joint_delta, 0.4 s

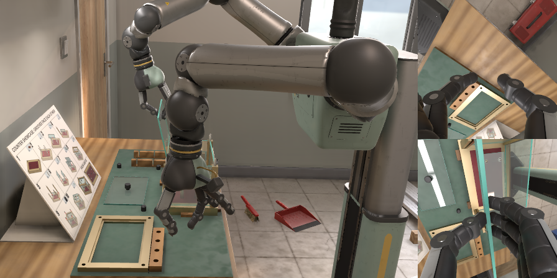R joints 129 14 -137 84 -73 57 -33, 523 -163 291, -33 -1 -94, -94 3 33, 0, tips 0 -8 144, 23 7 146, 0 8 146, -23 8 146. L joints 128 65 -127 114 -82 13 -11, 457 386 218, 0 -1 -100, 82 57 0, 26, tips 0 23 145, 23 -102 129, 0 -21 146, -23 -99 132. Torso joints 791. Base. Camera 476 1161 656, -7 -95 -32, -100 6 5

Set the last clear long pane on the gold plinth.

R488504505503507487509500t500519490i500486493m500489495r500488494 L500500500500500500500500t500500500i500500500m500499500r500496496 B500500500
